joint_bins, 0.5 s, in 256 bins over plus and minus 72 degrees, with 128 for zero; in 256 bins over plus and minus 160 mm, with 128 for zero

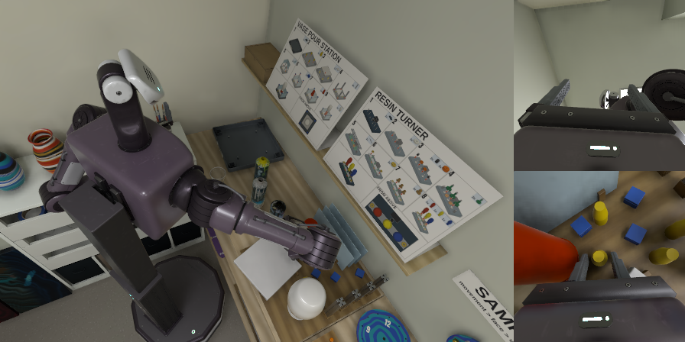R joints 66 72 -123 102 -29 -51 -12, 367 -472 29, 30 -49 -82, -85 -53 0, 42. L joints -43 12 -12 136 6 89 98, 231 184 518, 0 0 100, -95 32 0, 110. Torso joints 912. Base. Camera -210 -502 1174, 55 31 -78, 58 -81 9

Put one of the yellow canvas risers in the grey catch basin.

128 128 128 128 127 128 128 0 128 128 128 128 128 128 128 255 128 128 128 128
